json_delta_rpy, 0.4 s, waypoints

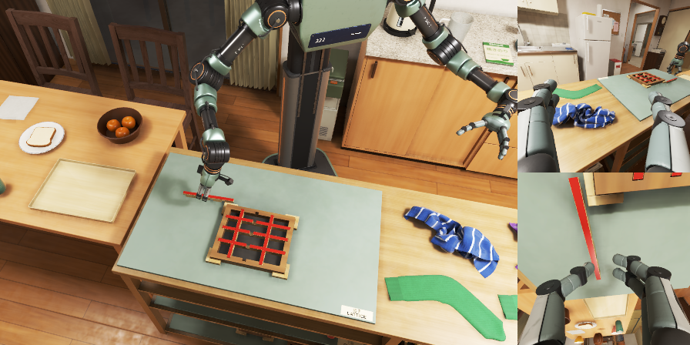R 377 -583 92, -9 -25 -96, 85 -52 5, 25, tips 0 -22 145, 12 21 146, -12 21 147. L 589 346 284, 52 -85 -11, -85 -52 1, 126, tips 0 75 145, 12 -74 147, -12 -74 147. Base. Camera 1222 -636 1290, -58 18 -80, 29 96 0

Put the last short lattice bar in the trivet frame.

{"right": {"position": {"x": -22.8, "y": 0.3, "z": -34.5}, "rotation": {"roll": 1.0, "pitch": 2.9, "yaw": 4.1}, "thumb": {"thumb_x": 0.0, "thumb_y": -0.1, "thumb_z": 0.0}, "index": {"index_x": 0.0, "index_y": 0.2, "index_z": 0.0}, "middle": {"middle_x": 0.0, "middle_y": 0.2, "middle_z": 0.0}}, "left": {"position": {"x": 2.2, "y": 0.2, "z": -1.2}, "rotation": {"roll": 0.0, "pitch": 0.1, "yaw": 0.0}}, "base": {"forward": 0.1, "left": 0.1, "turn_left": 0.0}}
